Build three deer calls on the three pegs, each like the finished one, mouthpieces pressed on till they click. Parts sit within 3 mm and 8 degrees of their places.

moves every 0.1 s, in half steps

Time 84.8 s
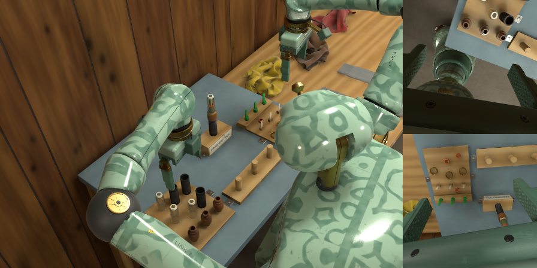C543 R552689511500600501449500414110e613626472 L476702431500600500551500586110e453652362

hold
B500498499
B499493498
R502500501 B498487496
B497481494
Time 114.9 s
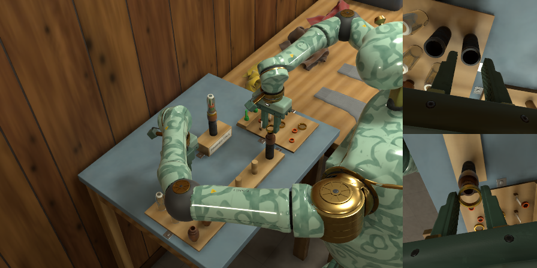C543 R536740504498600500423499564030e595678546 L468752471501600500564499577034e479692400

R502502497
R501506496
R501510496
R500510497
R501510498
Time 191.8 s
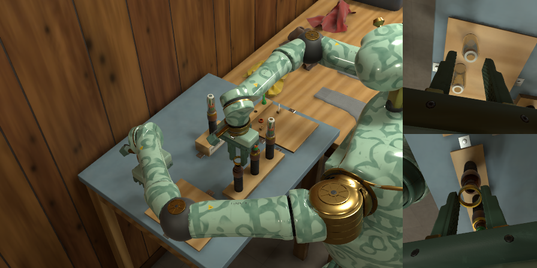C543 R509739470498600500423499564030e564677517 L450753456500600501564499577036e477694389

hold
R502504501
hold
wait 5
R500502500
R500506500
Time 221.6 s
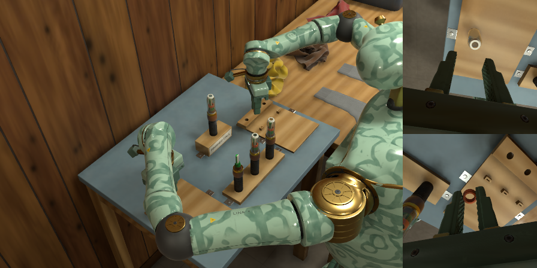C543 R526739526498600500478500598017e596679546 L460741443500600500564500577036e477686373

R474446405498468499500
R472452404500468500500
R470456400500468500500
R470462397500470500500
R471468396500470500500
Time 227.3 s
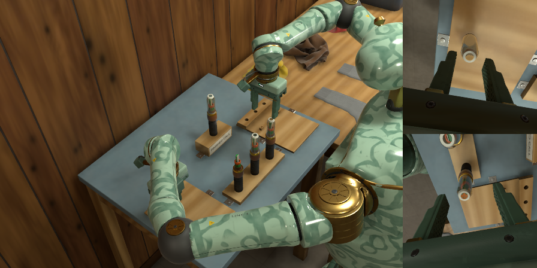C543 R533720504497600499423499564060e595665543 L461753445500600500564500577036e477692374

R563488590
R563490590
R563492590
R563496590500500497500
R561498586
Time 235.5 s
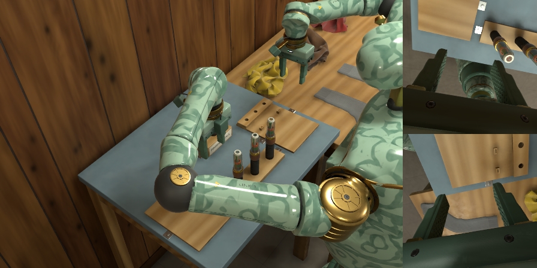C543 R556719539498600499423499564060e628666552 L491711455500600501564499577060e478665384

L425512433e499530432
L432526441
L453534459
L474532478
L490522490
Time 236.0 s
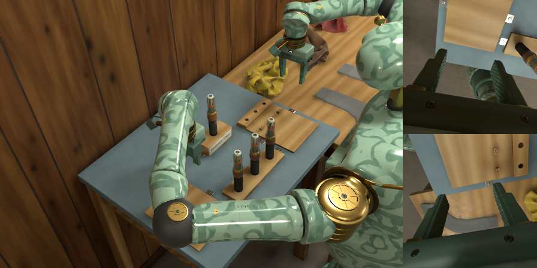C543 R556719539498600499423499564060e628666552 L476717442500600500564499577060e477673371

hold
hold
hold
hold
hold
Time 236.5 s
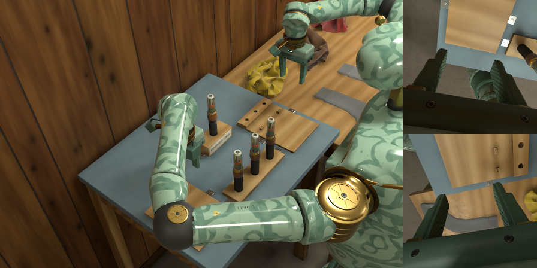C543 R556719539498600499423499564060e628666552 L475718442500600500564500577060e477673370

hold
hold
hold
hold
hold
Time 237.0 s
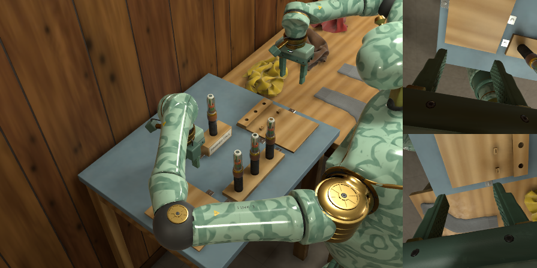C543 R556719539498600499423499564060e628666552 L475718442500600500564500577060e477673371

done
